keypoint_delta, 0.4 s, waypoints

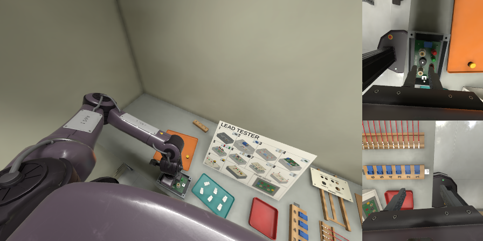R 446 593 -154, 0 100 0, -45 0 -89, 80. L -41 659 159, 0 100 0, 44 0 90, 26. Base. Head 20 50. Camera 756, 0 77 64, 100 0 0

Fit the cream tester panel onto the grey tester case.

R499499500500501500499501500 L498500499501500502501500502 B462458483
